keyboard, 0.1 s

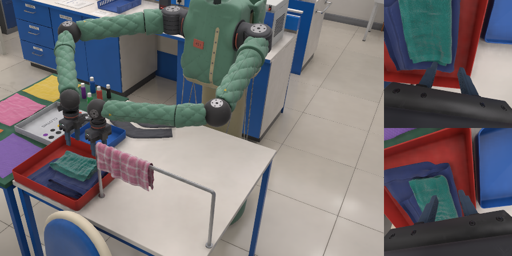R -502 1130 1551, -4 100 -8, 48 8 87, 46. L -370 1131 1478, -4 100 -7, 63 8 77, 46. Base. Camera 1242, 2 56 83, 100 -4 0

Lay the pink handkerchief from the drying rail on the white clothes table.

R> r1 L> r2
